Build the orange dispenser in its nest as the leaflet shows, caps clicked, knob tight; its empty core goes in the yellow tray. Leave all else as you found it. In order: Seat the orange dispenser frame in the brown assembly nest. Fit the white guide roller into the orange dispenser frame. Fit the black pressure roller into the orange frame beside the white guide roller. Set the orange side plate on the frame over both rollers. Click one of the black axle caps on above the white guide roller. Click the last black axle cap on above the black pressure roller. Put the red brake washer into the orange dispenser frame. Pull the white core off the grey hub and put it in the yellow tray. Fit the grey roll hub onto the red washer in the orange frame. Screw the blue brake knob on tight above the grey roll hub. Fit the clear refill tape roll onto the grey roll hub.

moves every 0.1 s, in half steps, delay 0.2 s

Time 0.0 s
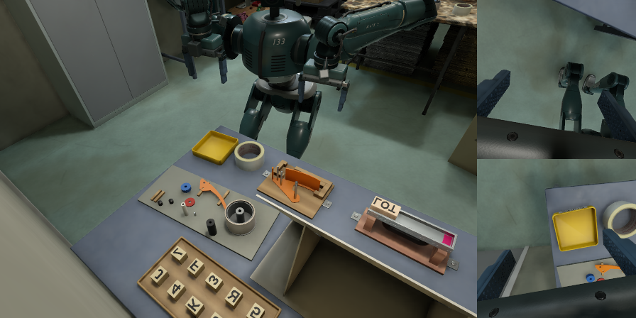C544 R468610453500600501586500450110e444568523 L552630437501600500413500550110e620578468

hold
B503503500
B512509500
B522518500
B530525500
B534528500
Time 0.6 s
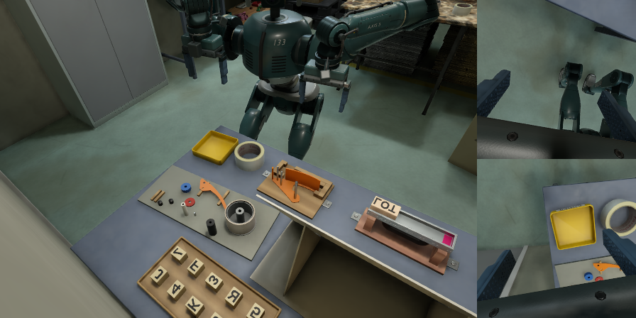C544 R468610448500600500586500450110e445568518 L553629431501600500413501550110e621578463

B534527500
B528523500
B518515500
B507506500
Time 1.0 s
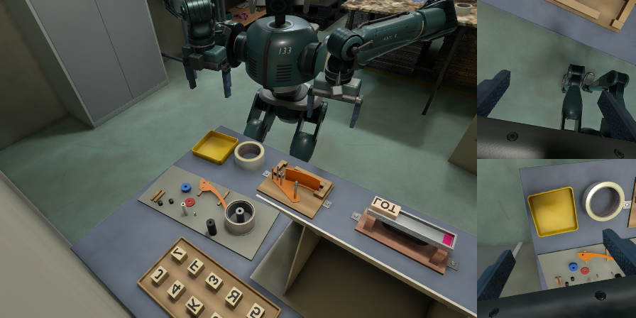C544 R471611429500600501586500450110e448568500 L556630413501600500413500550110e624578445

hold
B500500500
hold
B502502500
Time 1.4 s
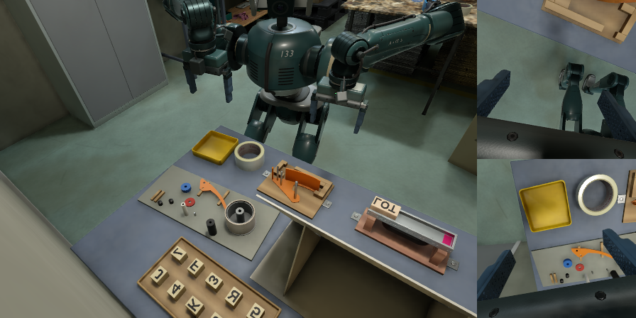C544 R472610428500600501586500450110e449568497 L557629411501600500413500550110e624578442

B504503500
B505504500
B505504500
B505504500
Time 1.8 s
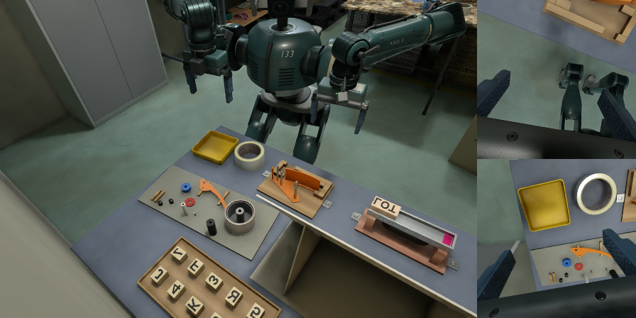C544 R472610426500600501586500450110e449568496 L557629410501600500413500550110e625578442

B506505500
B507505500
B507506500
B507506500
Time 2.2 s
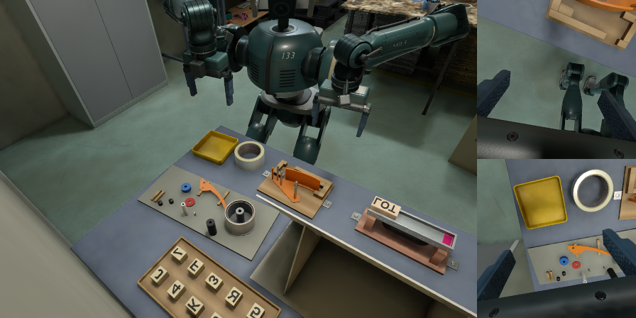C544 R473610423500600501586500450110e449568493 L557630406501600500413500550110e625578439

B507506500
B508506500
B508507500
B508507500
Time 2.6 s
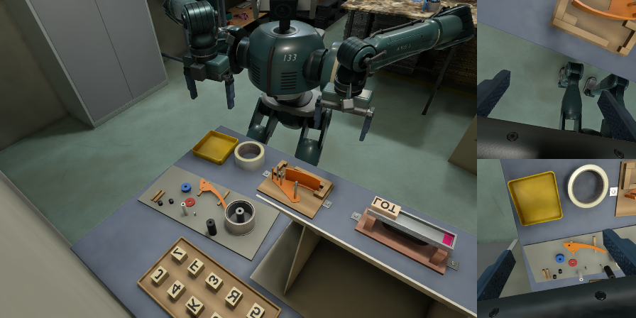C544 R473610418500600501586500450110e450568488 L558630402501600500413500550110e626578434

B508507500
B509507500
B509507500
B509507500
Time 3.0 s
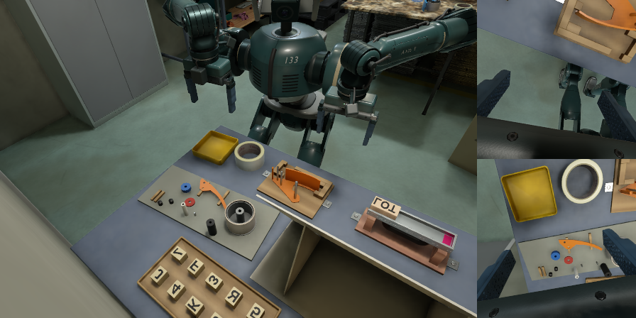C544 R474610414500600501586500450110e451568484 L559630397501600500413500550110e627578429

B508507500
B508506500
B507506500
B507506500
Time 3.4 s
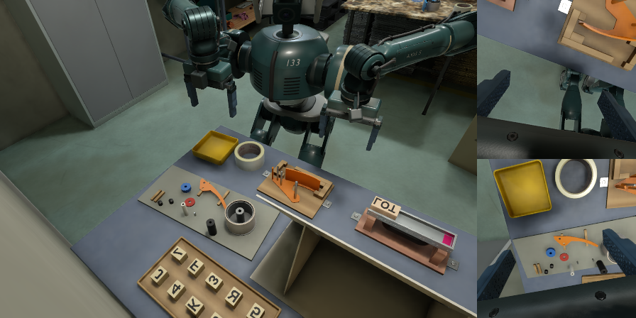C544 R475610410500600501586500450110e451568480 L560630393501600500413500550110e627578425

B507506500
B507505500
B506505500
B506505500
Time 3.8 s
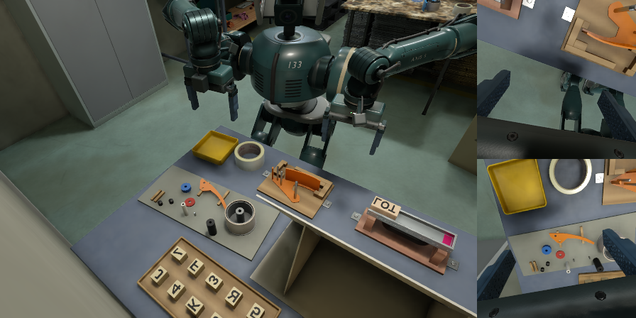C544 R476610405500600501586500450110e452568475 L560630389501600500413500550110e628578421

B505504500
B504503500
B503503500
B503503500
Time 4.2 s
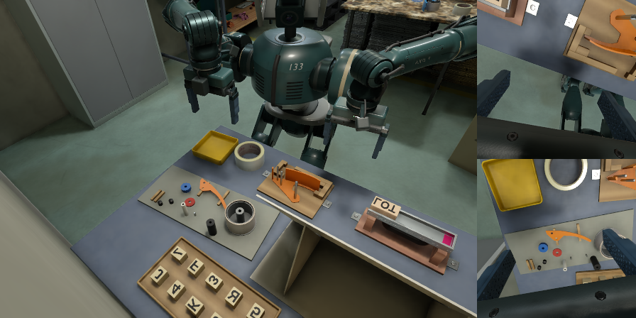C544 R476611403500600501586500450110e453568473 L561630386501600500413500550110e628578418

B503502500
hold
B501501500
hold
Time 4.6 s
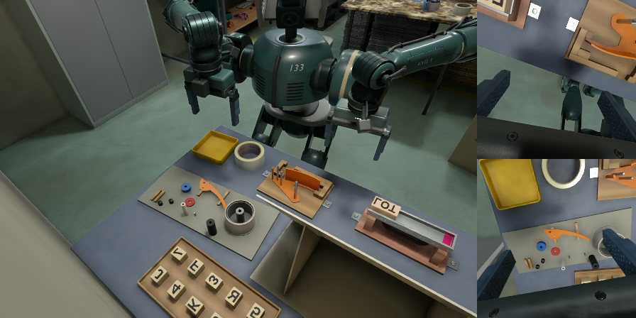C544 R476611401500600501586500450110e453568471 L561630385501600500413500550110e629578416

hold
hold
hold
hold
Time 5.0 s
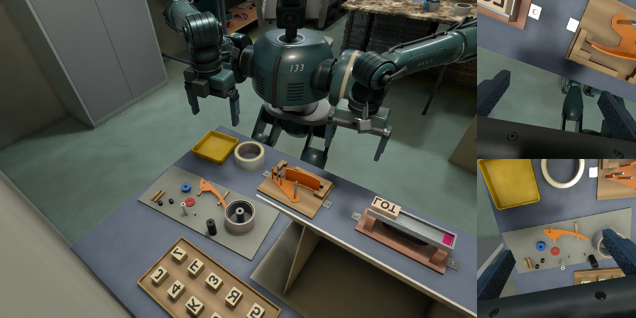C544 R476610401500600501586500450110e453568471 L561630385501600500413500550110e629578416

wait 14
B500502500
B500507500
B500515500
B500522500
B500528500
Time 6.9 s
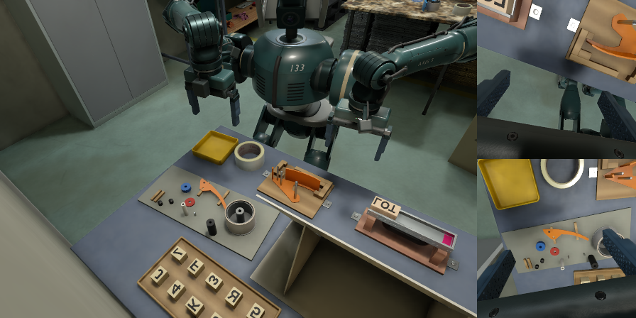C544 R478610400500600501586500450110e455568470 L562629384501600500413501550110e631578415

B500531500
B500533500
B500532500
B500529500
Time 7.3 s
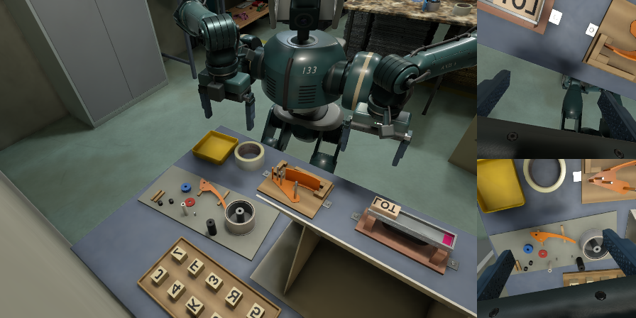C544 R488610394500600501586500450110e467568463 L573630378501600500413500550110e642578408

B500524500
B500518500
B500511500
B503504500
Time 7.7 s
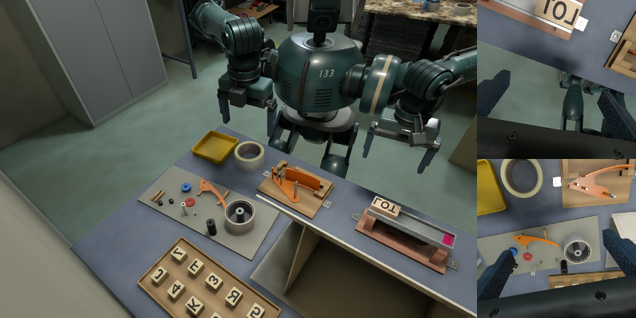C544 R498610389500600501586500450110e474568459 L583630372500600500413500550110e650578404

B514502500
B528504500
B538507500
B537507500
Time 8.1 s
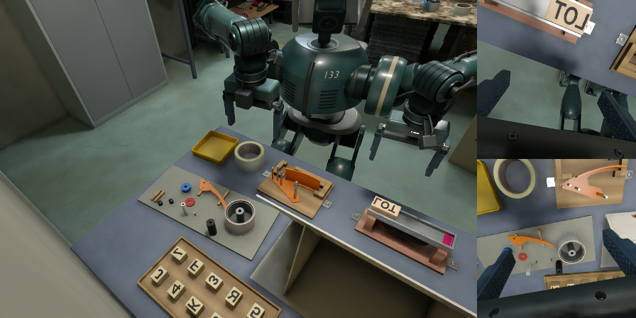C544 R499610385500600500586500450110e475568452 L584629368500600500413500550110e651578397

B526505500
hold
hold
hold
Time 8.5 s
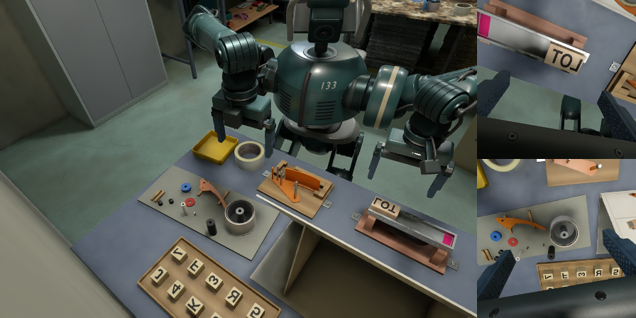C544 R494611371500600501586500450110e471568441 L579630354501600500413500550110e647578386

hold
hold
hold
R515514503500508498460
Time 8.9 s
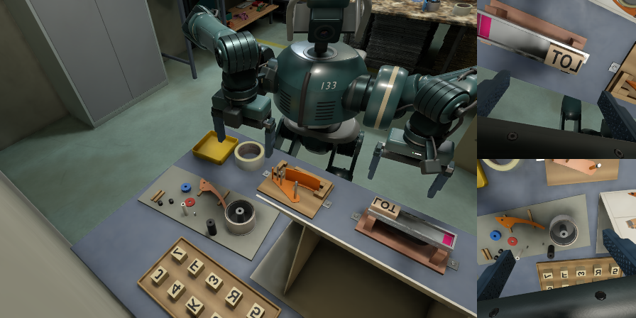C544 R495611372500600501586500450110e471568442 L579630355501600500413500550110e647578387

R531530504502518498460
R548546505502526500460
R560556506500530500460
R567562509500534500460
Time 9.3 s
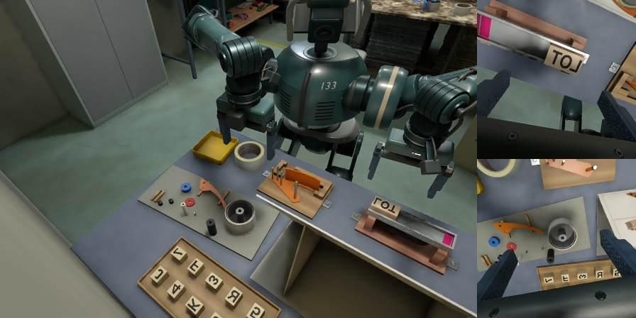C544 R499615372501600501582500442095e472568441 L579630355501600500413500550110e647578387

R567562509500536500460e529492492
R565562508500536500460e535492491
R565560508500534498463e537496489
R558556507500530498500
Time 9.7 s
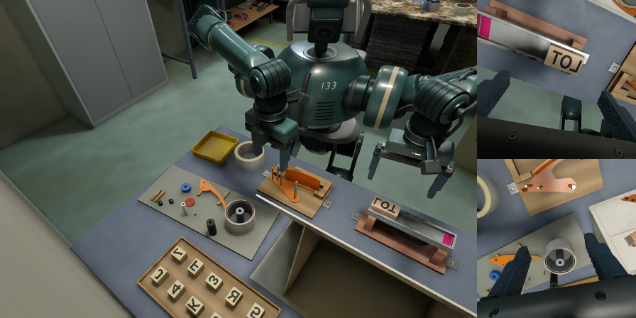C544 R511626374501600501567501426063e476567440 L579630355501600500413500550110e647578387

R550548506500526500500
R538534505500520500500
R523522504500512500500
R511510502500506500500
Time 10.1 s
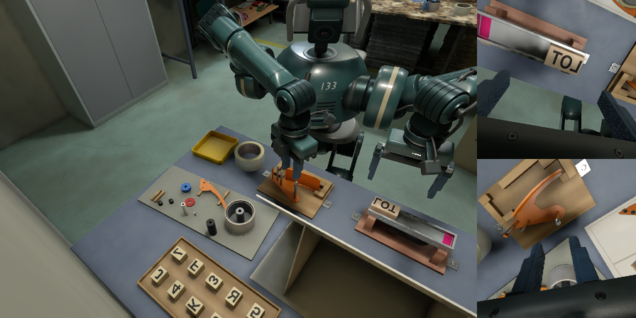C544 R525639375501600501547501412026e485567436 L579630355501600500413500550110e647578387

hold
hold
hold
R498516500
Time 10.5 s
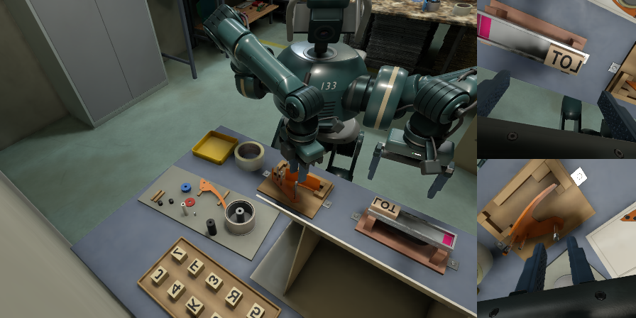C544 R527641376501600501543501410026e486567436 L579630355501600500413500550110e647578387

R498534500
R498544500
R500546500e506510487
R500538500
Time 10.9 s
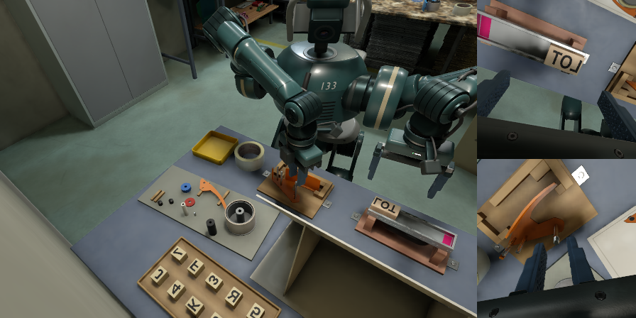C544 R526647376501600501543501410026e485569434 L579630355501600500413500550110e647578387

R500528500
hold
R500504500
hold
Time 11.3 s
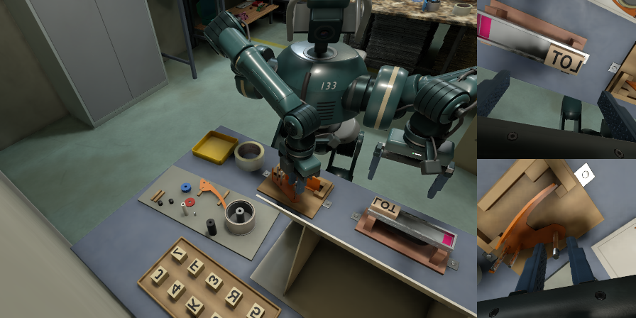C544 R526653376501600501543501410026e486570432 L579630355501600500413500550110e647578387

R500500500500500500474
hold
hold
hold
hold
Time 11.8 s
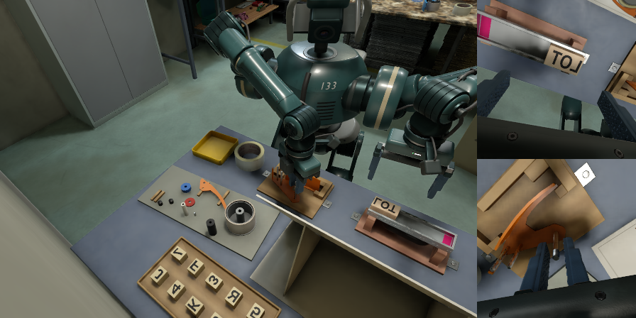C544 R527653376501600501543501410010e486570432 L579630355501600500413500550110e647578387

hold
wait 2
R500482500
R500466502500502500500
R502468508500512500500
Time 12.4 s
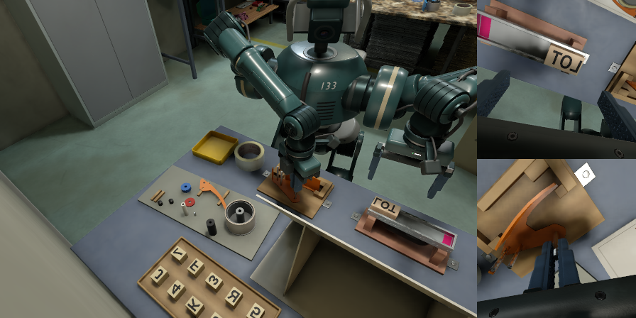C544 R527653376501600501543501410007e486570433 L579630355501600500413500550110e647578387

R503480514500524502500
R501492516502530502500
R502498518502532500500
R503500518500532500500e514482518
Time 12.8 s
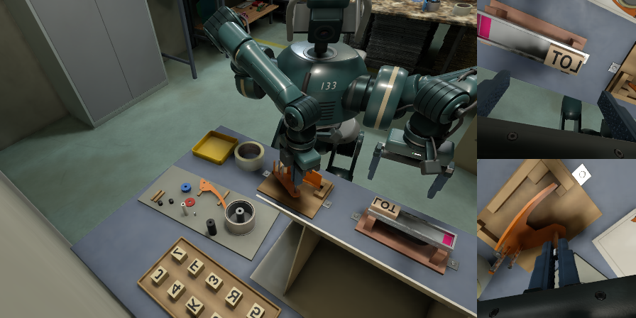C544 R527647378500600501532501405006e487567436 L579630355501600500413500550110e647578387

R503500516500530500500e518482517
R503504514500524500500
R500508508500518500500
R499506506502510500500
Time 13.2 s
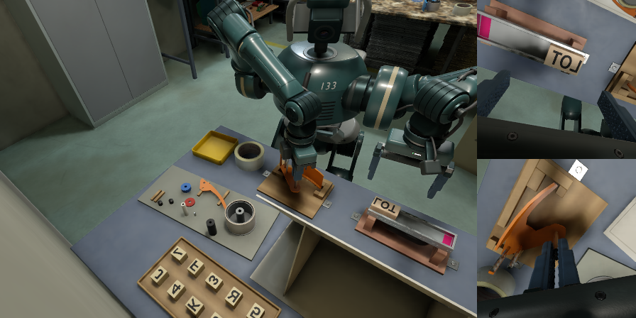C544 R527648381500600501512501401006e489564438 L579630355501600500413500550110e647578387

hold
R500498500500500500500
hold
R500500500
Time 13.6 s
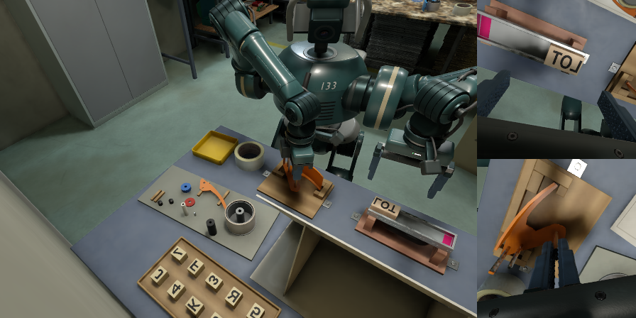C544 R527649382501600501503501400006e490563439 L579630355501600500413500550110e647578387

R500504500
R498508500500502500500
R498510500
R500508500
R500504500
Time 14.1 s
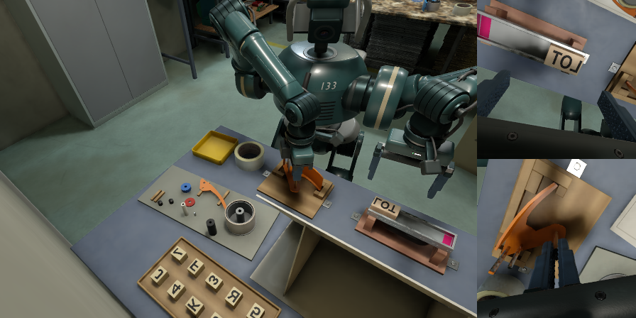C544 R527650382501600501503501400006e490563439 L579630355501600500413500550110e647578387

R500502500
hold
hold
R500504500
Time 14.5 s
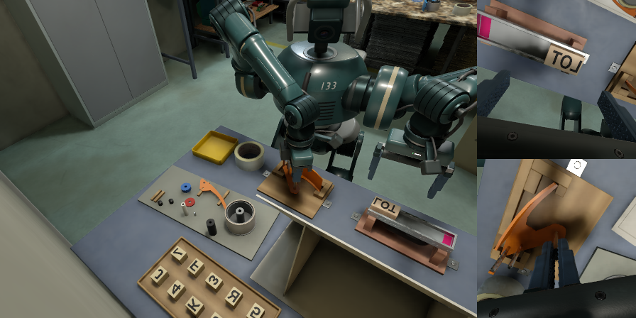C544 R527651382501600501503501400006e490564439 L579630355501600500413500550110e647578387

R500510500
R500512500
R500510500
hold
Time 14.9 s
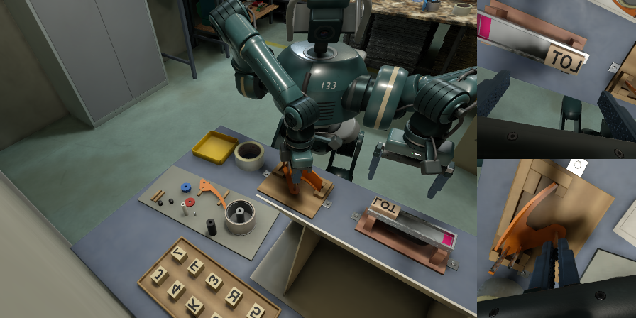C544 R527652382501600501503501400006e490564438 L579630355501600500413500550110e647578387

hold
R500502500500500502514
hold
hold
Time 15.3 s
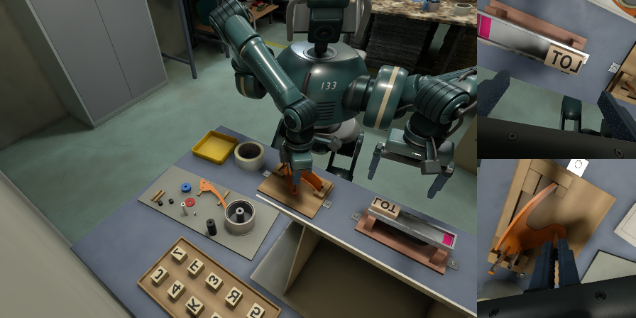C544 R527653382501600501503501400012e490564438 L579630355501600500413500550110e647578387

hold
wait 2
R500476500
R500448500
R496422501
